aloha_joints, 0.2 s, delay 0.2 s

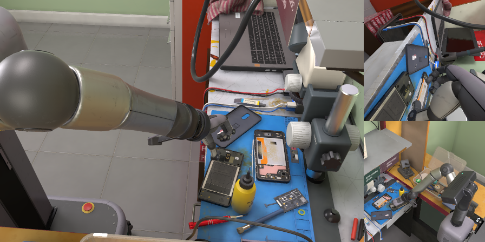R joints 125 22 34 111 19 17 -110, 537 -4 57, 50 -13 -86, 33 94 5, 27, tips 13 12 90, 13 66 91, 5 37 62, -8 34 56. Torso joints 663. Camera 487 -531 654, -6 71 -70, 100 9 0
[2.185, 0.387, 0.587, 1.932, 0.328, 0.304, -1.927, 0.33, 0.013, 0.012, 0.090, 0.013, 0.066, 0.091, 0.005, 0.037, 0.062, -0.008, 0.034, 0.056, 0.663]

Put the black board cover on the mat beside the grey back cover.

[2.118, 0.329, 0.574, 1.807, 0.284, 0.204, -1.965, 0.33, 0.013, 0.012, 0.090, 0.013, 0.066, 0.091, 0.005, 0.037, 0.062, -0.008, 0.033, 0.055, 0.663]
